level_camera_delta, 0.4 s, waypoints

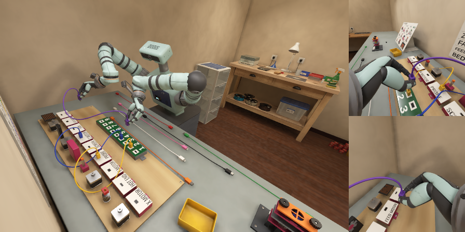R -464 400 784, -48 70 -52, -74 0 67, 4, tips 13 27 104, 13 50 105, 5 37 53. L -156 400 587, -47 71 -53, -74 0 67, 4, tips 14 -27 104, 14 -50 106, 6 -38 53. Base. Camera 565, 6 51 86, 99 -12 0

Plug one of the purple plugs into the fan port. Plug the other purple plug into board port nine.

R507515466500500500496t502514495i502487496m500499501 L515503486500500500496t501485495i502515494m500501501 B500500500
